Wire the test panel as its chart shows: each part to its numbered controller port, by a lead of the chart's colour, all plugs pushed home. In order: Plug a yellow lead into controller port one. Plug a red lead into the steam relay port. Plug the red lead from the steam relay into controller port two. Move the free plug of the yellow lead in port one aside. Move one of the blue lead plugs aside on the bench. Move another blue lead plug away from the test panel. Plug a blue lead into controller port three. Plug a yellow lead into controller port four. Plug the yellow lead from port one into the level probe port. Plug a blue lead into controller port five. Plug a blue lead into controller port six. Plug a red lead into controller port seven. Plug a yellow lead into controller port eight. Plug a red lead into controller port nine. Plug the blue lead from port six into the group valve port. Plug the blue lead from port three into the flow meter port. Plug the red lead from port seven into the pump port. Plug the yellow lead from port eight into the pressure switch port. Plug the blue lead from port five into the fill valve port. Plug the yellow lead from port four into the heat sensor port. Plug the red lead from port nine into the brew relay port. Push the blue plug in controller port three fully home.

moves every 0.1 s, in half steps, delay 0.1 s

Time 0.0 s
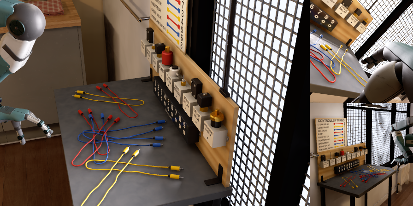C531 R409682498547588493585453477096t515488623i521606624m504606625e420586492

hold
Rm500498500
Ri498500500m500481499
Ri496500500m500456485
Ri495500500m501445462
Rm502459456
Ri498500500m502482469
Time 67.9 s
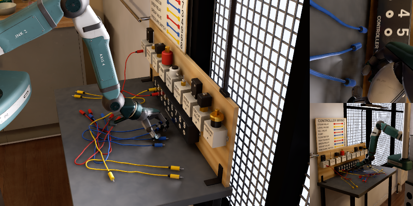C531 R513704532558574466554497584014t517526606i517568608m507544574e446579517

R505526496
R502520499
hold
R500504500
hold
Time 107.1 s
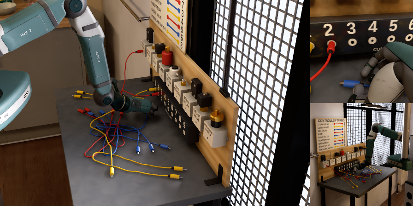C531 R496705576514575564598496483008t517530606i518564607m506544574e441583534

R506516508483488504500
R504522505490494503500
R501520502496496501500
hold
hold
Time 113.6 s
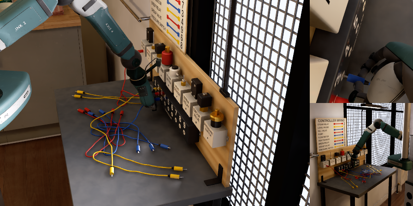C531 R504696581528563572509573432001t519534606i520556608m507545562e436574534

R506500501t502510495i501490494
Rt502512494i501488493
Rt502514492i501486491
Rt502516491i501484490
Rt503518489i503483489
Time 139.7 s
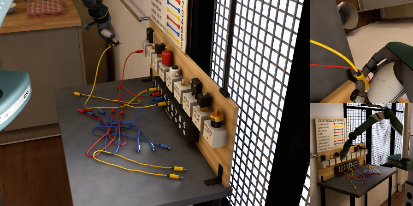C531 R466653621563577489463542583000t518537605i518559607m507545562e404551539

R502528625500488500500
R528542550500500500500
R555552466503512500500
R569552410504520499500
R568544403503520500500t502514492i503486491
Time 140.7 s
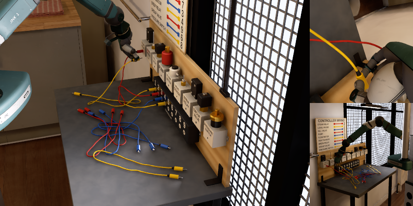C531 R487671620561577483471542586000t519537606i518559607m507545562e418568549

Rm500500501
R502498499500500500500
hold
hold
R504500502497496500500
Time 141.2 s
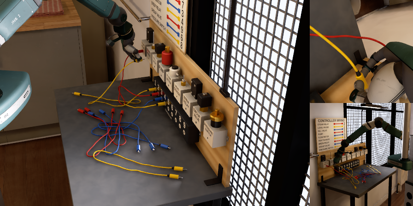C531 R489671620561577482471543586001t519537606i519559607m507546563e420570549

R508500501494492499500
R511500501492490499500
R513500503492490499500
R510500502
R510500502
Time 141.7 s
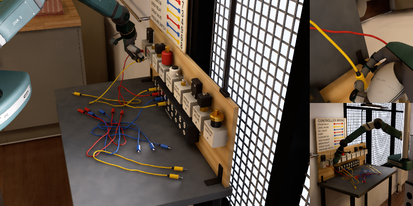C531 R491671621563576482466548581001t519537606i519559607m507546563e421573550

R511498504
R511498504
R509498505
R505496506
R506494508498498501500t501509495i501491495
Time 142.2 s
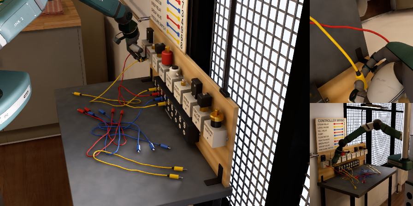C531 R494671622563576482466548581001t519537606i519559607m507546563e422575551

R511494507496496501500t501511494i501490494
R512496505496496501500t501513493i502488493
R514496504496496501500t500514492i503486492
R514496504t500516490i503485490
R517496504497498500500t500518489i503483489
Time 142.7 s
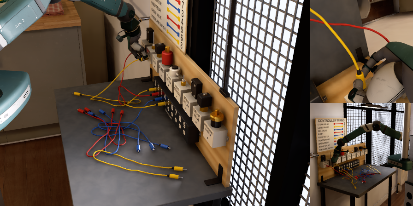C531 R495670623562576481463551578000t521537606i519559607m507546563e423577552

R518496506
R519496505
R521496506t498517490
R525496505
hold
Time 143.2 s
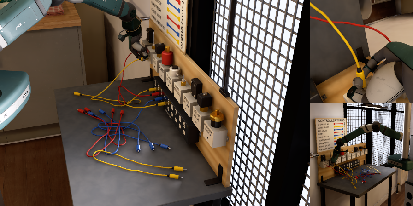C531 R496670624562576480462552577000t524538605i518559607m507546563e424580553

hold
R513496503504504499500
R506496501507506496500
R503496500506506498500
hold
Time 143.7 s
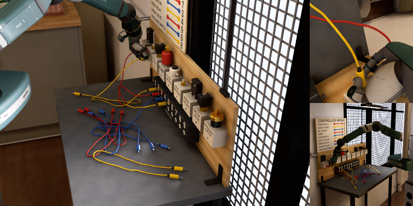C531 R496670624563575481464550579000t523539605i518559607m507546563e424579552

R504498502
R507498502
Rt498512493i503486492
R506498501t499504498i501495498
R502498499t500499500i500501500
Rt500497502i499503500
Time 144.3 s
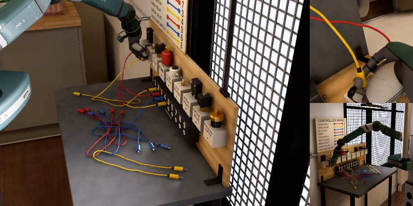C531 R496670623563576481464550579000t523538605i518559607m507546563e424578552

R503498500502502499500t500496501i499504500
R497500500506506498500
R490502498512510498500
R485502494513512497500
R486502496512512498500
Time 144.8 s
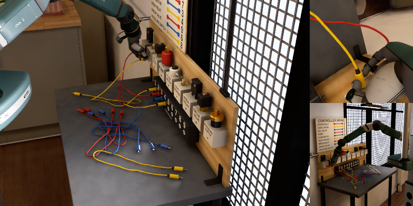C531 R495670623563576482468546582006t523534606i518564608m507546563e423576551

R492502496507508499500t499499499m500499503
Rt497498500m500499506
hold
R498498501500500500500t497498500m500499505
Rt497505500i501495500m500499507
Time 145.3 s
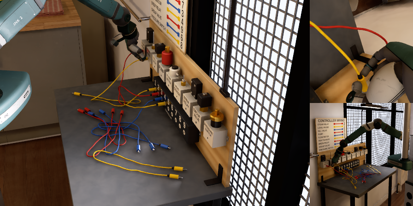C531 R494671623562576483473542587007t521532606i518564608m507544568e421573550

Rt498505500
R502500499t499504500i501495500
Rt499497500i500495500
Rt500500499i500497499
R501500502t501509495i502491494m500500497
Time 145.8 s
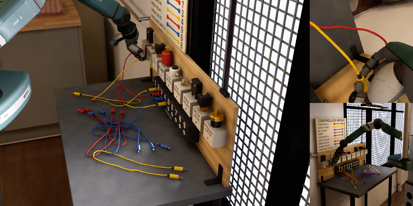C531 R494671623562576483473542587002t518534606i518559608m507543575e421573550

Rt502517490i503486490
R502498499t502518490i503485490m500500497
R503498500t502519490i503483489m500500497
R504496502493492501500t502517491i503484490m500500497
R507496502484486503500t501513493i502487492m500500497
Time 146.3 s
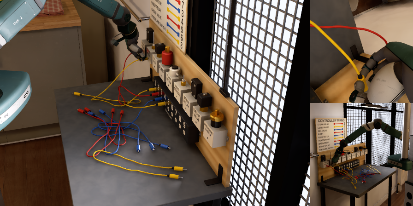C531 R494671623562576483473542587000t518535605i519557607m507543571e421573550

R513496503487488503500t501515492i503485491m500500497
R517496504493494501500t501517490i504483489m500500497
R518496506497498500500m500500497
R521498506t500517490m500500497
R522498505
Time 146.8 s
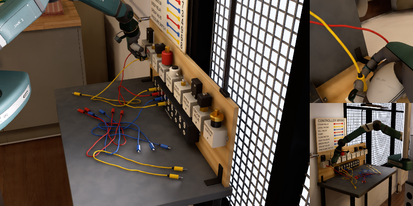C531 R494670623562576481465549580000t521536605i518557607m507544566e423577552

R524496504m500501498
R518496503
R517496504
R507496502509508498500
R499498498515512496500
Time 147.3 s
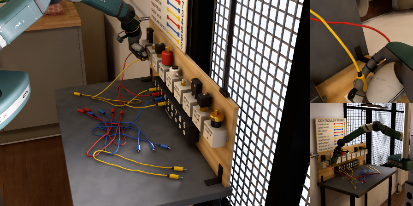C531 R496671623562576481465549580000t521536605i518558607m507545563e424578552

R496498498512510498500
R497498500
hold
hold
Rt501509496i502490495
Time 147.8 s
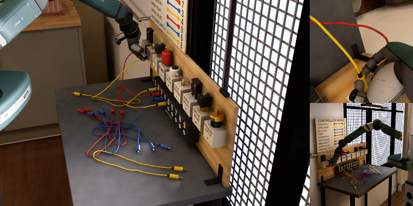C531 R495671623562576482471544585000t519536605i518558608m507545563e422575551

R498498501t500500499i500499500
Rt500498500i500502500
R497498500t500496501i499504499
R486486499500498500500t499494501i499507499m500499503
R470474498t498493502i499506500m500500506
R452464485504504502500t499497500m500499507
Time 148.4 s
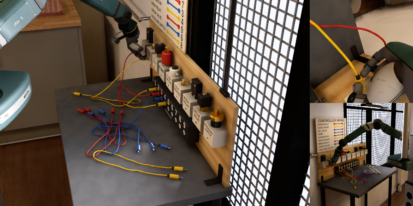C531 R493669623563576483470544585008t519530606i518563607m507544565e422574551

R435462468508514506500i500501500m500500506
R424472446515528511500m500500505
R419486429520540515500t500501500i500499500
R418504419522548518500
R424520417524552519500m500500501
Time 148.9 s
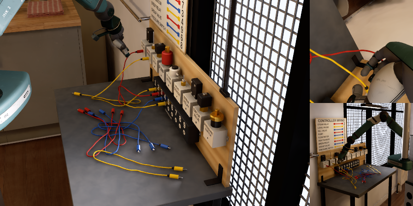C531 R475663611552583480486531594011t518529606i517565608m507544573e412557542

R436540418525554521500
R443556420526556522500
R449566423526556522500
R451570424528554521500
R452572423528554521500
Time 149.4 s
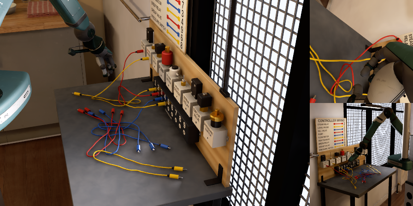C531 R459675591526595482529510595010t518529606i517565608m507544574e407549534

R452572423528554521500
R456572427526552520500
R460570432525548518500
R467566444521540513500
R474562456517530512500
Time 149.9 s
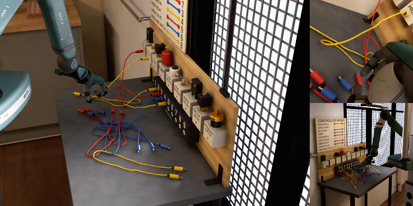C531 R447694573504600499568498574010t518529606i517565608m507544574e414554536

R487554475509518505500
R495546491
R499528498500500500500
R500510500
hold
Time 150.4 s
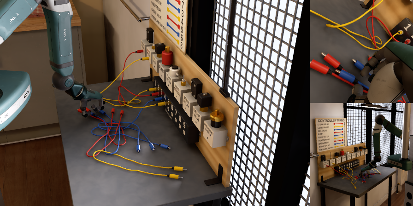C531 R444705569500600505575497566010t518529606i517565608m507544574e422565542

hold
hold
R495504509497492497500
R490512516493484495500
R491522515495486497500
R495526507
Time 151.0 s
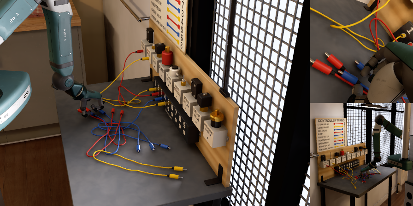C531 R443706571502600503571496570010t518529606i517565608m507544574e422566543

R497518503500498500500
R498508501
hold
hold
hold
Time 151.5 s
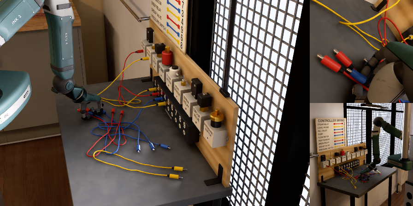C531 R443709572503600502569497572010t518529606i517565608m507544574e423570546

Rt500503500i501496500
R501498502t500502499i501497499
Rt500508496i501492496m500500498
R501500502503504500500t500501499i500497499m499500500
R500500497517526512500t500507497i501493497m500500498
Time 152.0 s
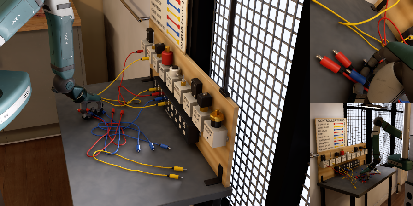C531 R443709572502600502569497572005t518532605i518561606m507544573e423569546

R499500496532550523500t501510496i502491496m500500497
R499500496541562528500
R500502497546560524500t501507498i501493498m500500497
R500502497548554518500t500504499i500495499m500500497
R500502497550548513500t501502499i500496499m500500497
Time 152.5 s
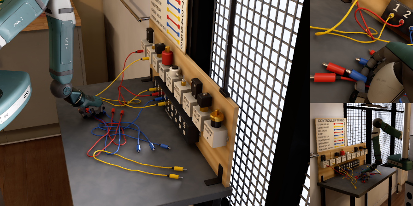C531 R442709573491595530592496539000t518536605i519558606m506544570e426573546

R500504497552542509500t500502499i500497499m500500497
R499504498549534506500i500498500m500500497
R499502498534520503500t500501500m500501499
Ri500499500m500500501
Rm500500503
